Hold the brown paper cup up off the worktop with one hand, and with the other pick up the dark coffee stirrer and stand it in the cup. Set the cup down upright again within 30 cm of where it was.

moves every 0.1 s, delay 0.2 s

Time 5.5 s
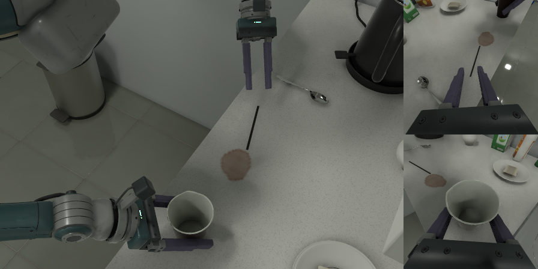C553 R506675329581555522526500403065e407619308 L536669405506565424400500493030e496591467

hold
R500499500500500500497 L500506497
R500498500500500500496 L500513494
R500494499500500500509 L501519490
R500489500500500500497 L501522489
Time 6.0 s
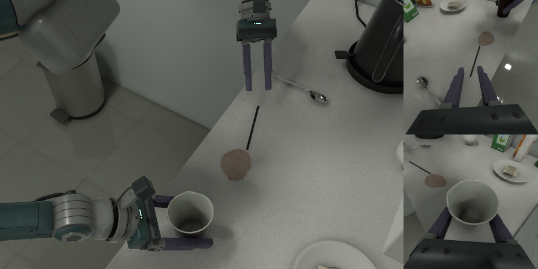C553 R506675329581555522526500403063e407619308 L536671404506565424400500493030e496593466

R500482500500500500496 L501522490
R500477500500500500509 L501519493
R500473500 L501513496
R500471500500499500497 L501508498
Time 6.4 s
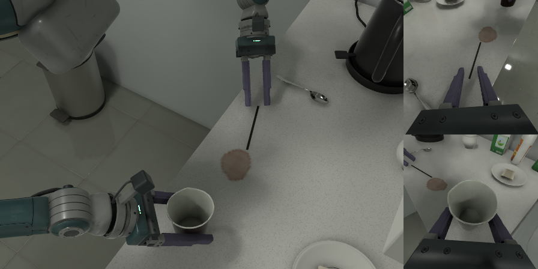C553 R506669329581555521526500403061e405619307 L536680400505565424400500493030e496601460

R500475500500500500496 L500504500
R500480500500500500509
R500490500
R500496500500500499509
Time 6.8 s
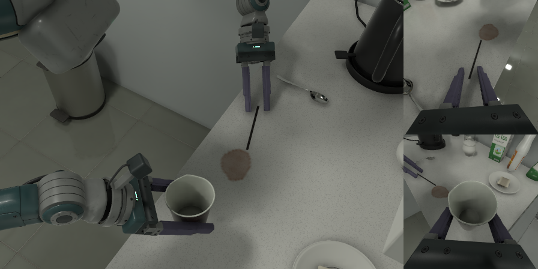C553 R506659329580555522526500403061e404617305 L536681400505565424400500493030e496602459

R500499500500500499509
R500500500500500500497 L500503500501499500470
R500500500500500500509
hold
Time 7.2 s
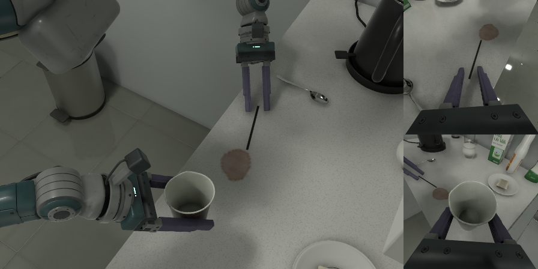C553 R506658329581555522526500403061e403617305 L536681400506565424400500493030e496602459

hold
hold
hold
hold
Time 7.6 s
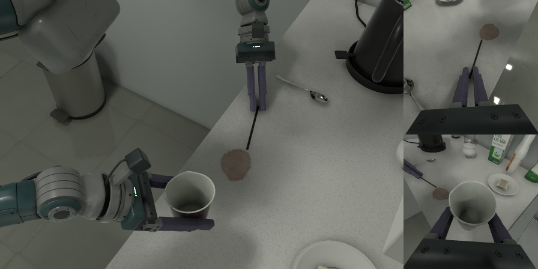C553 R506658329581555522526500403060e403617305 L536681400506565424400500492001e496602459

R499501500500500501509
hold
R499500500500500500500
hold
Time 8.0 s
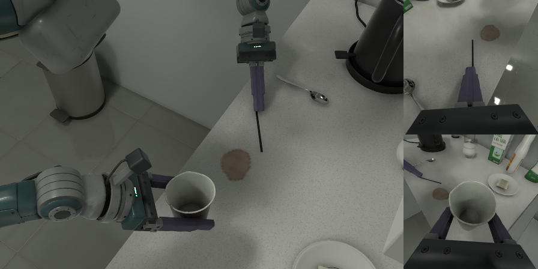C553 R506658329581555522526500403060e403617305 L537681399506565424400500492000e496602459

R499500499
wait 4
R499500500500500500509 L497500502
L497495502501501501530
L498488501
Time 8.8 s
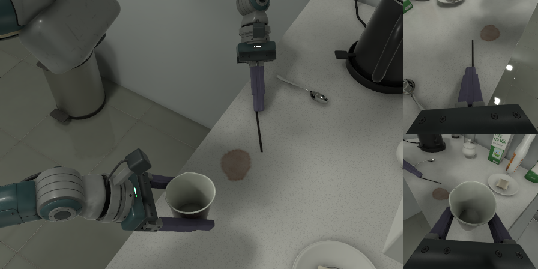C553 R506658329581555522526500403059e403617305 L536681400506565424400500492000e496602459

L500482500
L500482500
L500486500
hold
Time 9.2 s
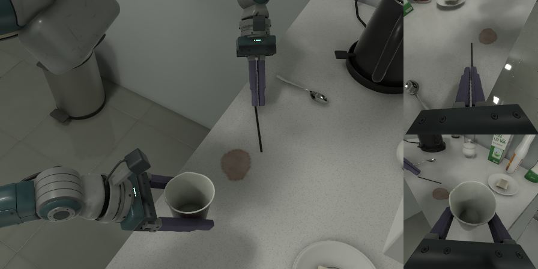C553 R506658329581555522526500403059e403617305 L536675400505565424400500493012e497597463

L500497500
L500500499500500500500
L500500500
hold
L499503500
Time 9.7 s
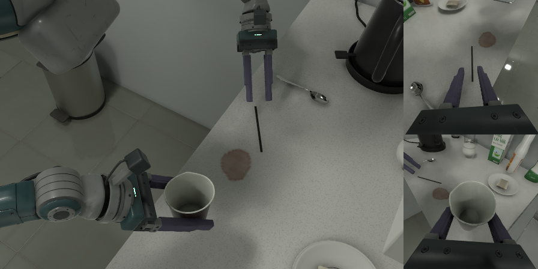C553 R506658329581555522526500403059e403617305 L536673400506565425400500493030e497596464

L500507500500502500500
L499512500500503500500
L499515500500503500500
L499516499500503500500
